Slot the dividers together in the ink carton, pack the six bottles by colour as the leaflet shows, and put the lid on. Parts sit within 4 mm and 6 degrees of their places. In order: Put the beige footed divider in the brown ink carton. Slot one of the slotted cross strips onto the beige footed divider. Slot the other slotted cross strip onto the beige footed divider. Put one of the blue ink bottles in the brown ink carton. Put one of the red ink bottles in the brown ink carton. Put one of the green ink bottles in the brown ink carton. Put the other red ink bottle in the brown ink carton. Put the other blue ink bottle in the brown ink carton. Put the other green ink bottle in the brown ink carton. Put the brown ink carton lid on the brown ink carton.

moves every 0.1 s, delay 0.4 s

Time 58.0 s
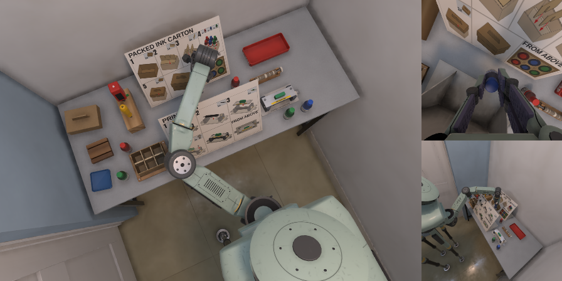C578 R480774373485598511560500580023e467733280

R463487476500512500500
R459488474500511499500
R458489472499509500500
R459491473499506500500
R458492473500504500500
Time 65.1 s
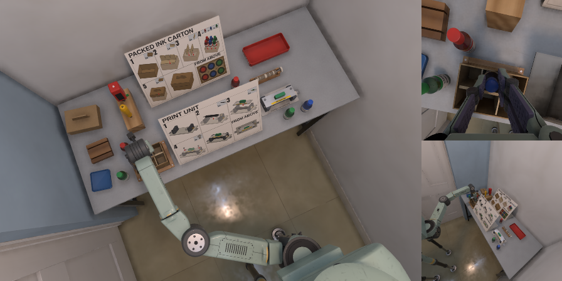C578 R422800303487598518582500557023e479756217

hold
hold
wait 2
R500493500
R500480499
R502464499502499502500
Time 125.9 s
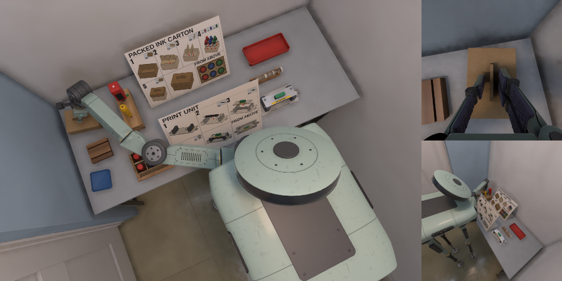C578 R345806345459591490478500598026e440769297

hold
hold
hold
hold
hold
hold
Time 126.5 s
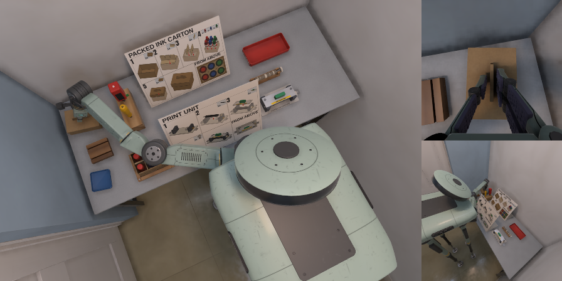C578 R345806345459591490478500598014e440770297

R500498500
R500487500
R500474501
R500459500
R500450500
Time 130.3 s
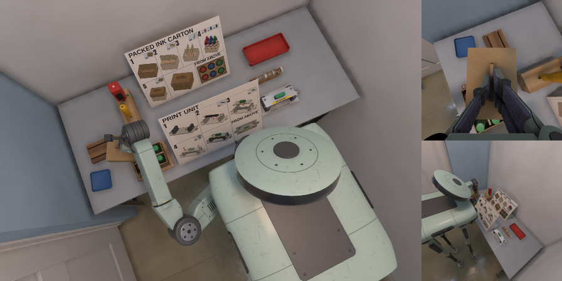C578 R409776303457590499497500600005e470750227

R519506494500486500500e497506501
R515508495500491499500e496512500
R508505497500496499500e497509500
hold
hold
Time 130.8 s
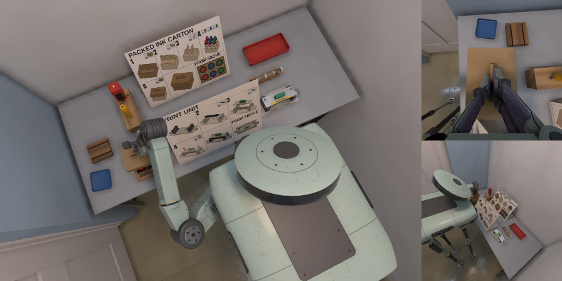C578 R423778298459590486466499594005e473749224

hold
Re495509502
Re491516504
Re491517504
R500499498502499500500
R499496494506499499500
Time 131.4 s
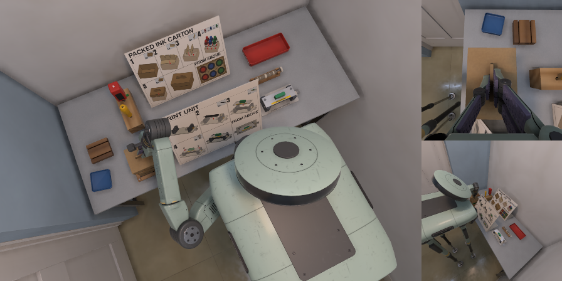C578 R426779297461591484460500592005e472753224

R498500491507500498500
R499511495e503521494
R500518499e498525498
R500517501500500500500
R500512500
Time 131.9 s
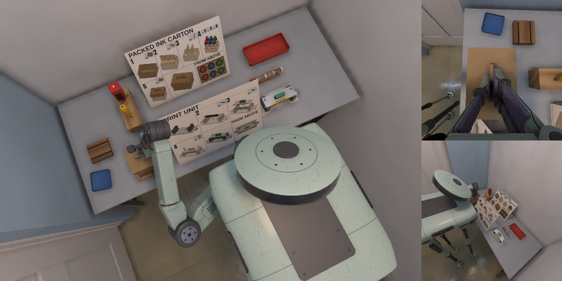C578 R426779296461591487460496591005e470760224

R500507500
R501504502
R502502504e500494501
R502501505e501492499
R501501504e501493499
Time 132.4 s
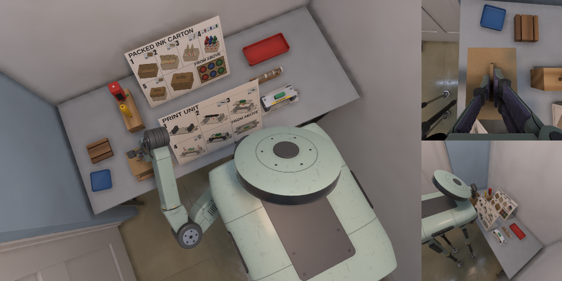C578 R425786295463592490460493591005e471769222

R501503503499500500500e499496501
R501506504497500500500e499491501
R501509504496500500500e500488500
R501510503496500500500e501485501
R501509501497500500500e502490499
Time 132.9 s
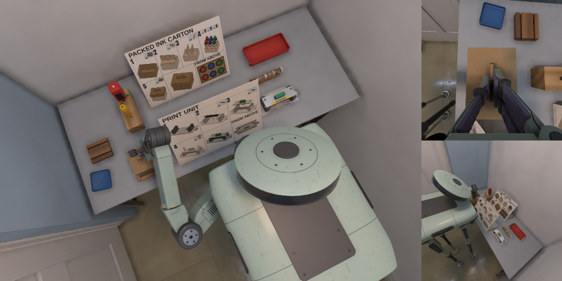C578 R426787296462592490460494591005e471767223

R500508500
R500506499
hold
R500501500
hold
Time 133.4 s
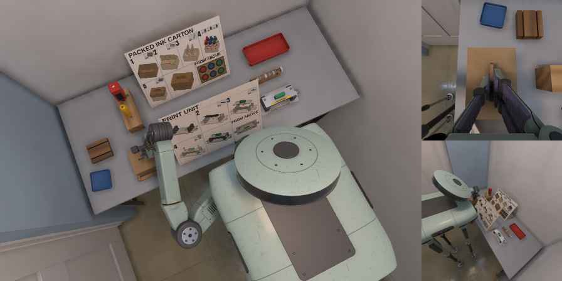C578 R426791297461590483460500592005e471761223

hold
R500501500500500500516
hold
hold
hold
hold
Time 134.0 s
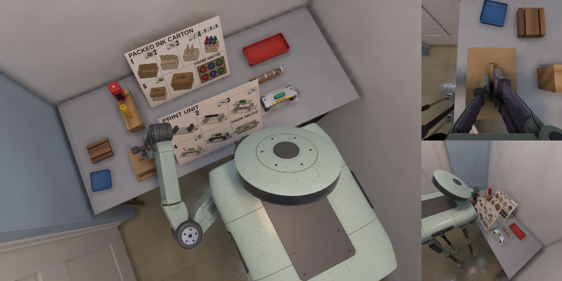C578 R426792297461591483460500592005e471761223

hold
R500493501
R502480501e502481502
R506466502500500500540e504469504
R511455504500500500540e506460506
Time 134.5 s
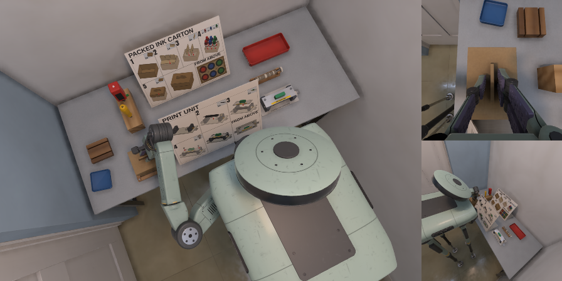C578 R426793297461591483460500592022e471762223

R512452506500500500540
R511459505500500500540
R507474503500500500533e506478505
R503488501e507484502
hold
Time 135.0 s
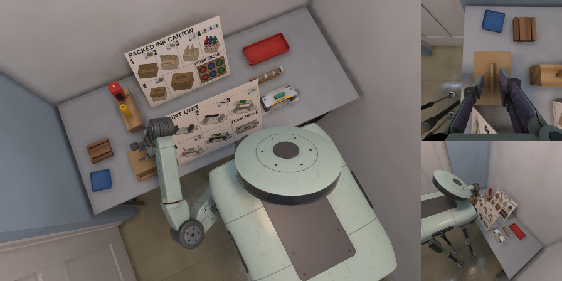C578 R429777299461591483460500592033e472750224

hold
hold
hold
hold
hold
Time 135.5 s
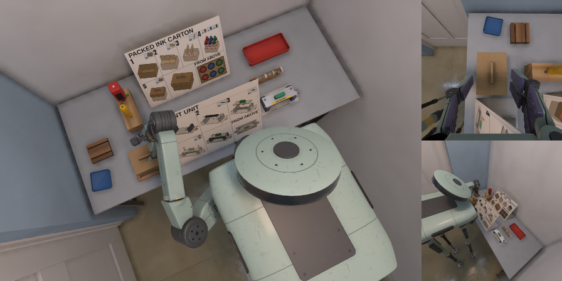C578 R432768300461591483460500592070e475740226

hold
hold
hold
hold
hold
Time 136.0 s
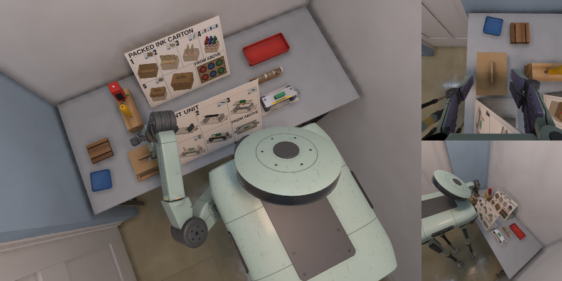C578 R432768300461591483460500592070e475740226

hold
hold
hold
hold
hold
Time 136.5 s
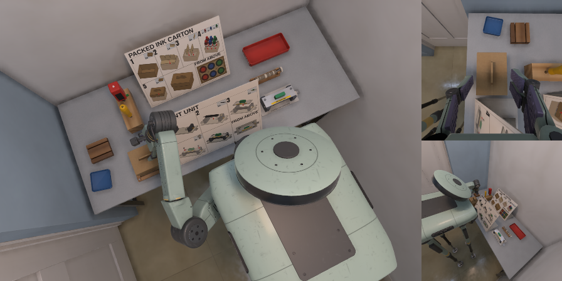C578 R432768300461591483460500592070e475740226

done
